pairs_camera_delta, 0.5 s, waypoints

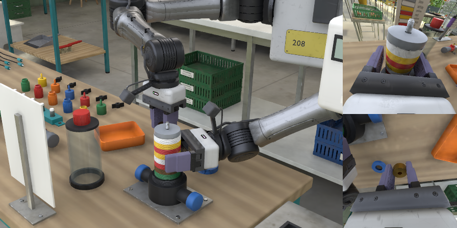R -17 23 1098, 0 91 42, -72 -29 63, 29. L -13 84 959, -95 13 -30, -32 -39 86, 69. Base. Camera 582, 0 -91 -41

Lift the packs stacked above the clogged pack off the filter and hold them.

R: position x=-1 y=+63 z=+52 rotation rx=+0.0 ry=-1.5 rz=-0.8 grip=-29 | L: position x=+0 y=+0 z=+0 rotation rx=-0.1 ry=-0.1 rz=-0.1 grip=-17 | base forward=+0 left=+0 turn_left=+0.0
